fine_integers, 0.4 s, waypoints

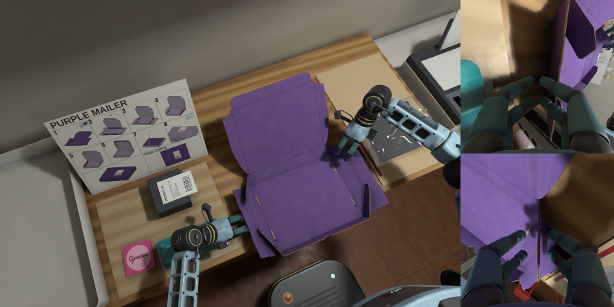R 540 -185 55, -28 31 -91, 42 -81 -41, 33, tips 18 -25 131, 19 25 131, -19 24 131, -19 -25 131. L 450 245 40, -1 -71 -71, -1 -71 71, 6, tips 18 11 131, 19 -11 131, -19 -11 131, -19 11 131. Base. Camera 320 331 1030, 35 -14 -93, -39 -92 0
53990,-18542,5474,-26570,-6808,2833,3340,1842,-2500,13113,1857,2460,13128,-1857,2442,13150,-1857,-2460,13075,44965,24492,4027,23554,-179,-82,613,1842,1105,13082,1857,-1128,13128,-1857,-1063,13101,-1857,1075,13092,0,0,0

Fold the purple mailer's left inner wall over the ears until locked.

54007,-18498,5384,-26569,-6808,2828,1706,1841,-1602,13113,1857,1605,13127,-1857,1446,13147,-1857,-1730,13132,44968,24489,4017,23554,-177,-87,641,1835,1126,13104,1857,-1116,13069,-1857,-1100,13114,-1857,1115,13067,-5,32,-1
